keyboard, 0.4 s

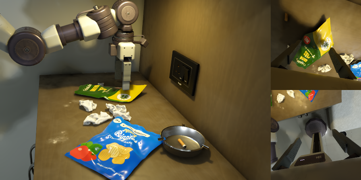R -272 31 413, 0 100 0, 31 0 -95, 104. L -25 304 806, 1 100 0, 31 0 -95, 91. Camera 353, 3 38 92, 100 -7 0

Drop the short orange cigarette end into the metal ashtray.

R> s1 L> d12 r14 w61 i1 e1 l5 x58
